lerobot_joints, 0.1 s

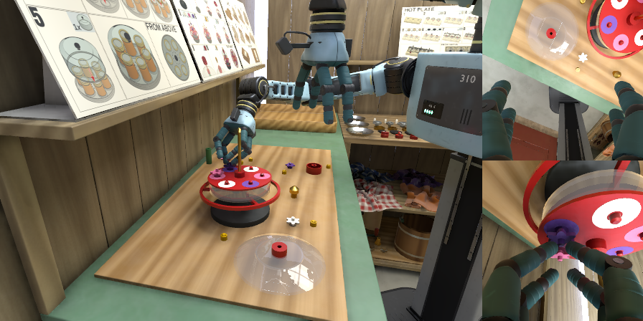R joints 70 41 -64 80 -98 58 76, 652 -143 150, 47 48 -74, -72 69 0, 7, tips 19 -13 131, 19 11 130, -19 13 131, -19 -13 131. L joints 123 16 -105 67 -59 98 -41, 515 78 316, 0 0 -100, 0 -100 0, 112, tips 19 66 131, 19 -66 131, -19 -66 131, -19 66 131. Torso joints 648. Base. Camera 795 584 427, -22 -91 -36, -97 24 -1
{"right_j1.pos": 70.2, "right_j2.pos": 41.2, "right_j3.pos": -64.1, "right_j4.pos": 80.2, "right_j5.pos": -97.7, "right_j6.pos": 57.9, "right_j7.pos": 76.3, "right_grip.pos": 7, "right_thumb_x.pos": 18.6, "right_thumb_y.pos": -12.5, "right_thumb_z.pos": 130.8, "right_index_x.pos": 18.6, "right_index_y.pos": 11.1, "right_index_z.pos": 130.3, "right_middle_x.pos": -18.6, "right_middle_y.pos": 13.0, "right_middle_z.pos": 130.9, "right_ring_x.pos": -18.6, "right_ring_y.pos": -12.6, "right_ring_z.pos": 131.2, "left_j1.pos": 123.3, "left_j2.pos": 16.3, "left_j3.pos": -104.9, "left_j4.pos": 67.1, "left_j5.pos": -58.9, "left_j6.pos": 98.3, "left_j7.pos": -41.1, "left_grip.pos": 100, "left_thumb_x.pos": 18.6, "left_thumb_y.pos": 66.1, "left_thumb_z.pos": 131.0, "left_index_x.pos": 18.6, "left_index_y.pos": -66.1, "left_index_z.pos": 131.0, "left_middle_x.pos": -18.6, "left_middle_y.pos": -66.1, "left_middle_z.pos": 131.0, "left_ring_x.pos": -18.6, "left_ring_y.pos": 66.1, "left_ring_z.pos": 131.0, "t1.pos": 647.6, "forward.pos": 0.0, "left.pos": 0.0, "turn_left.pos": 0.0}

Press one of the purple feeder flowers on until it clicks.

{"right_j1.pos": 72.0, "right_j2.pos": 43.3, "right_j3.pos": -63.7, "right_j4.pos": 83.8, "right_j5.pos": -99.3, "right_j6.pos": 59.7, "right_j7.pos": 81.9, "right_grip.pos": 37, "right_thumb_x.pos": 18.6, "right_thumb_y.pos": -31.5, "right_thumb_z.pos": 130.8, "right_index_x.pos": 18.6, "right_index_y.pos": 34.2, "right_index_z.pos": 131.3, "right_middle_x.pos": -18.6, "right_middle_y.pos": 28.0, "right_middle_z.pos": 130.9, "right_ring_x.pos": -18.6, "right_ring_y.pos": -27.6, "right_ring_z.pos": 131.2, "left_j1.pos": 123.6, "left_j2.pos": 16.5, "left_j3.pos": -104.8, "left_j4.pos": 67.6, "left_j5.pos": -58.8, "left_j6.pos": 98.4, "left_j7.pos": -40.8, "left_grip.pos": 100, "left_thumb_x.pos": 18.6, "left_thumb_y.pos": 66.1, "left_thumb_z.pos": 131.0, "left_index_x.pos": 18.6, "left_index_y.pos": -66.1, "left_index_z.pos": 131.0, "left_middle_x.pos": -18.6, "left_middle_y.pos": -66.1, "left_middle_z.pos": 131.0, "left_ring_x.pos": -18.6, "left_ring_y.pos": 66.1, "left_ring_z.pos": 131.0, "t1.pos": 647.3, "forward.pos": 0.1, "left.pos": 0.0, "turn_left.pos": 0.0}
